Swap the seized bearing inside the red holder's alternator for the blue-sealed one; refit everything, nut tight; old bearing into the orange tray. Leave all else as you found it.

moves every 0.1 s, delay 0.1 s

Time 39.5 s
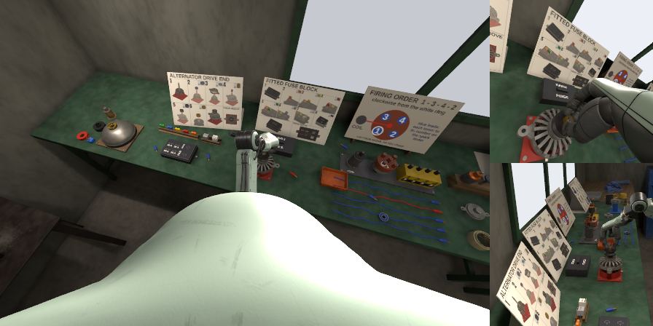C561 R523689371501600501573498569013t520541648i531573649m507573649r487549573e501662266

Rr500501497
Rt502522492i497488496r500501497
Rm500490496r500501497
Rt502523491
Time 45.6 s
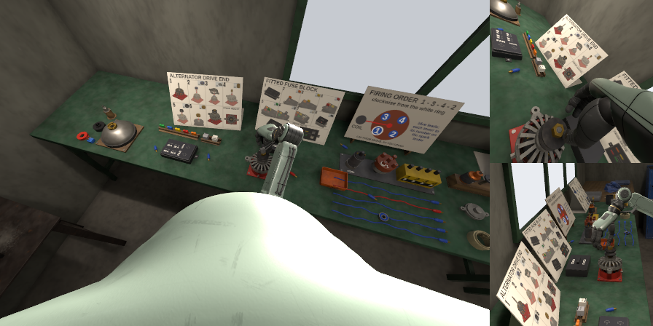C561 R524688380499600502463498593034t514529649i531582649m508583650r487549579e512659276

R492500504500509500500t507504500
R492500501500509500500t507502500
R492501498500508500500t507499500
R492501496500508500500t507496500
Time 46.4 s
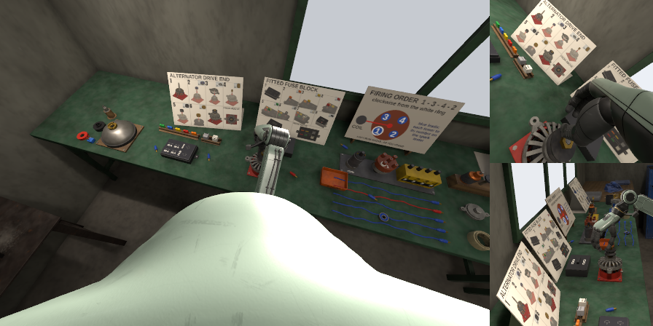C561 R519688380500600503488497599028t524536647i531582649m508583650r487549579e508661271

R504501491499509500500t496490501
R505501491499508500500t495492501
R507501493500508500500t494495500
R509500495500508500500t494499500
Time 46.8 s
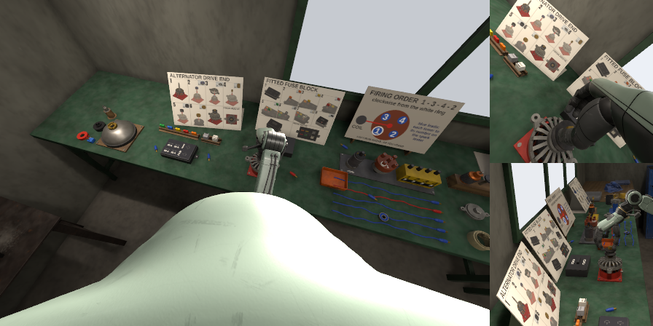C561 R521688376500600502502498600039t522525649i531582649m508583650r487549579e506662267

R509500497500508500500t496501500
R509500499500508500500t497503500
R510500501500508499500t498504500
R510500504500508499500t499505499
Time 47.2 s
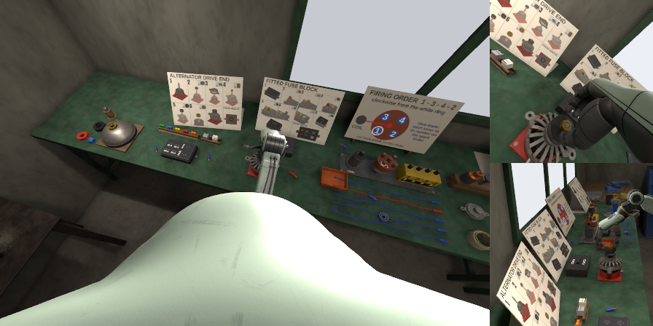C561 R525688375500600503514498599039t517524649i531582649m508583650r487549579e506662265

R508500505500508500500t501505499
R506500506500508500500t502505499
R504500507500508500500t503506500
R502500508500508500500t503507500
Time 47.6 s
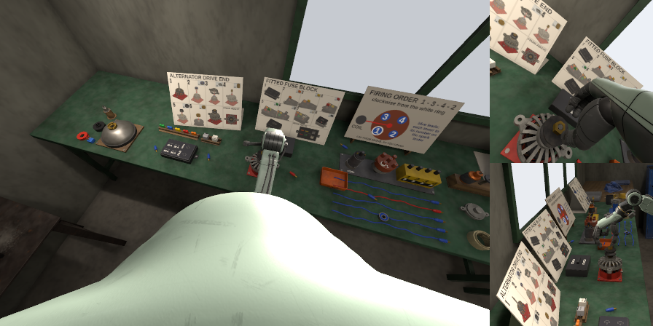C561 R529688377500600502528498596038t516526649i531582649m508583650r487549579e506662267

R499500509500508499500t504507500
R496500509500508499500t506507499
R494500507500509500500
R492500504500509500500t508502500
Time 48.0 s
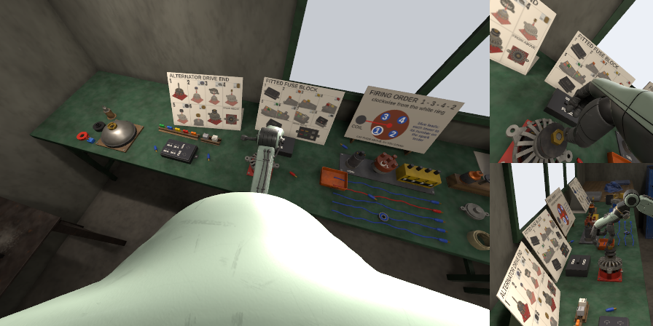C561 R529688380501600502539498592029t516534648i531582649m508583650r487549579e505661270

R492501501500508500500t507497501
R492501499500508500500t505495501
R493501496500508500500t503492501
R493502495500508500500t501491502
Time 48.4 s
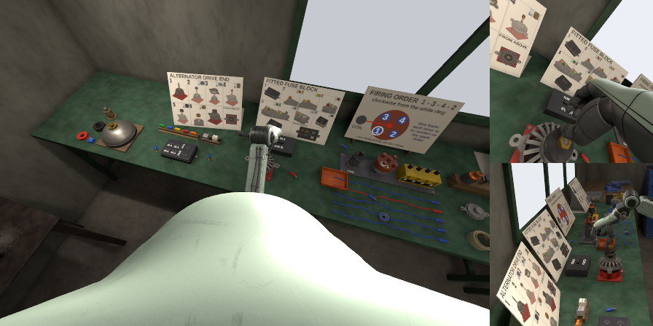C561 R526687381501600503550497586026t523537647i531582649m508583650r487549579e504661271

R494502493499509500500t499490502
R495501490499508500500t497489502
R498501489500508500500t495490501
R501501489500508500500t494493501
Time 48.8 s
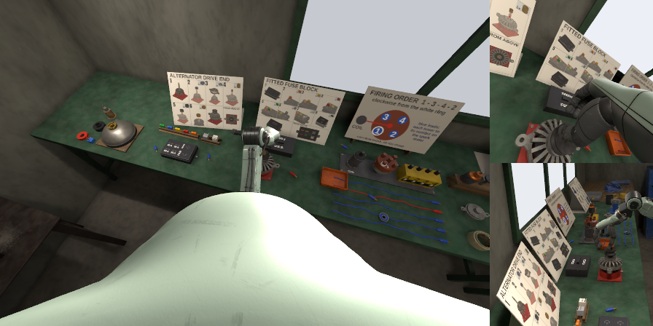C561 R524688378501600502561497579034t525530649i531582649m508583650r487549579e503661270

R503501490499508500500t493496500
R505500491499508500500t494500500
R507500493500508500500t497502499
R508500495500508500500t498503499
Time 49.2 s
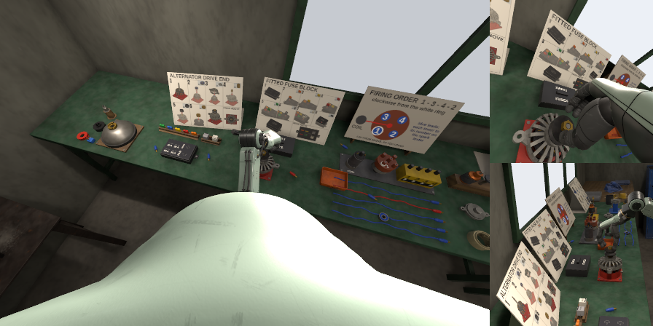C561 R526688374501600502571498570040t518524649i531582649m508583650r487549579e502662268

R508500496499508500500t499505499
R509500497500508500500t500506499
R512500495500508500500t501506500
R511500491499508500500t502505500
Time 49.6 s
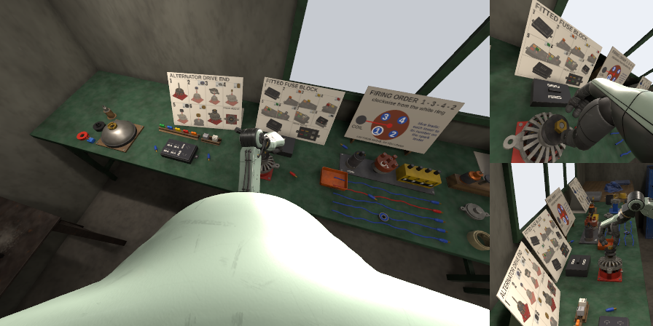C561 R531688371501600502580498560035t517528648i531582649m508583650r487549579e502662268

R498500491500508499500t502503500
R483500494500508499500t502500500
R478500502500508500500
R481501510499508500500
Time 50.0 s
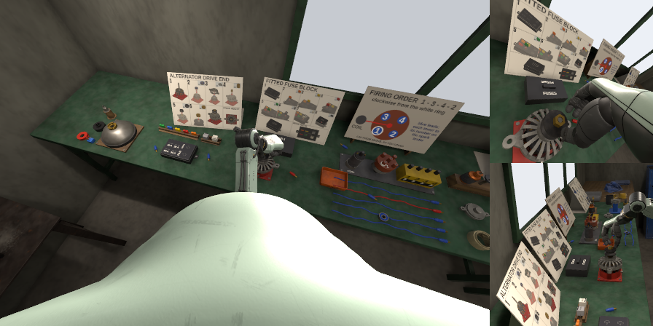C561 R527688369502600502586497550033t519531649i531582649m508583650r487549580e501662268

R489502509499505500500
Rt500499500
hold
hold
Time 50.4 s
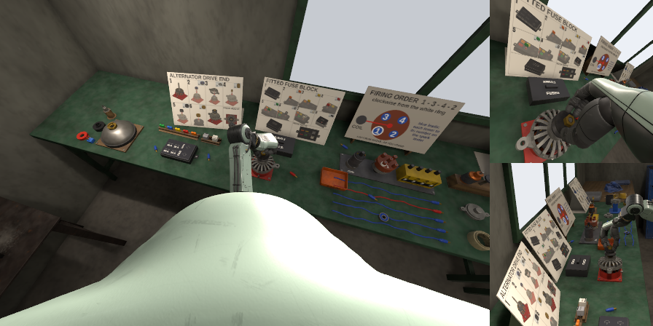C561 R523689371502600501589497545034t519530649i531582649m508583650r487549580e500661272

R506499500
R512499501
R513499500
R510499499
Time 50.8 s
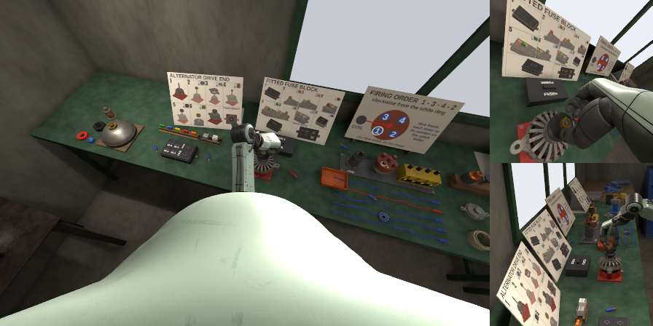C561 R527688371502600501589498545037t519526649i531582649m508583650r487549580e501661272

R509500499t500503500
R509500500t500505499
R508500502t501507499
R508500504t502508499
